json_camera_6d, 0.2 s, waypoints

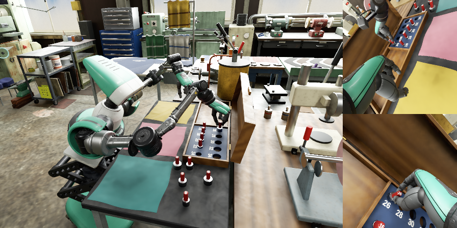R 236 45 1037, 5 87 48, 99 2 -13, 2, tips 16 34 124, 16 57 125, 6 45 63, -11 43 56, -22 42 51. L 70 -93 1211, 3 88 47, -59 -36 72, 25, tips 15 -19 125, 15 -75 125, 7 -44 74, -10 -40 66, -21 -39 59. Base. Camera 606, -3 -88 -47
{"right": {"position": [0.236, 0.045, 1.037], "rotation": [0.123, -0.485, 0.866, 0.991, 0.018, -0.131], "gripper": 0.002, "thumb": [0.016, 0.034, 0.124], "index": [0.016, 0.057, 0.125], "middle": [0.006, 0.045, 0.063], "ring": [-0.011, 0.043, 0.056], "little": [-0.022, 0.042, 0.051]}, "left": {"position": [0.070, -0.093, 1.211], "rotation": [-0.805, 0.297, -0.513, -0.592, -0.363, 0.719], "gripper": 0.025, "thumb": [0.015, -0.019, 0.125], "index": [0.015, -0.075, 0.125], "middle": [0.007, -0.044, 0.074], "ring": [-0.010, -0.040, 0.066], "little": [-0.021, -0.039, 0.059]}, "base": [0.000, 0.000, 0.000]}

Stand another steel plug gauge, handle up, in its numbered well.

{"right": {"position": [0.237, 0.048, 1.039], "rotation": [0.123, -0.485, 0.866, 0.991, 0.017, -0.131], "gripper": 0.000, "thumb": [0.018, 0.050, 0.118], "index": [0.019, 0.039, 0.119], "middle": [0.006, 0.045, 0.063], "ring": [-0.011, 0.043, 0.055], "little": [-0.022, 0.042, 0.051]}, "left": {"position": [0.069, -0.093, 1.211], "rotation": [-0.805, 0.297, -0.513, -0.592, -0.363, 0.719], "gripper": 0.025, "thumb": [0.015, -0.019, 0.125], "index": [0.015, -0.074, 0.125], "middle": [0.007, -0.044, 0.074], "ring": [-0.010, -0.040, 0.065], "little": [-0.021, -0.039, 0.059]}, "base": [0.000, 0.000, 0.000]}
